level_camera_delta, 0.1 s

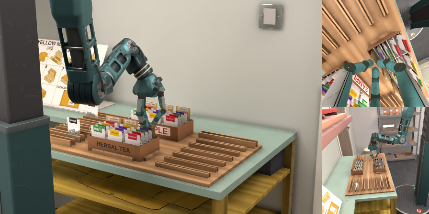R -45 507 1641, -1 100 -2, -100 -1 7, 11, tips 0 -14 153, 12 7 152, -12 7 152. Base. Camera 614, 0 27 96, 100 1 0

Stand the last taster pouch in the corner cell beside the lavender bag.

R500500500500500500503t500499500i501500500m498502500 B500500500
